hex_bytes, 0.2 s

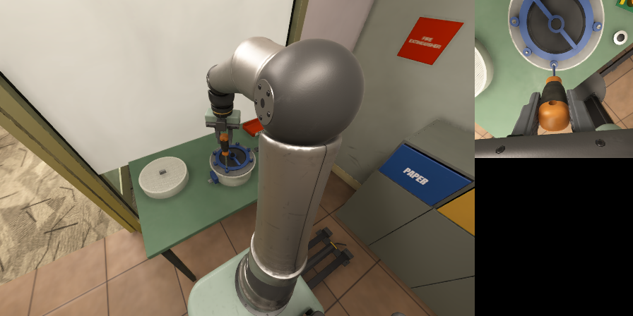R -47 427 490, 0 100 0, 99 0 -12, 31. Base. Camera 723, 0 73 68, 100 0 0

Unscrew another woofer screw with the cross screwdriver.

8048097FF80A7FE280CEB800800800
